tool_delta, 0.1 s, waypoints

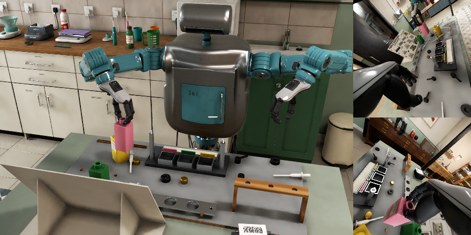R -188 592 1124, 0 100 1, 73 1 -68, 19, tips 15 31 123, 24 64 125, 6 64 124. L 358 579 1103, 0 100 0, 86 0 51, 34, tips 15 -22 124, 23 -71 125, 6 -71 125. Base. Camera 834, 0 46 89, 100 0 0

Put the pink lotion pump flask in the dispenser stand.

R556561509500500495485t501514495i499492498m499493497 L501500500500500500499t500499500i500500500m500500500 B500500500
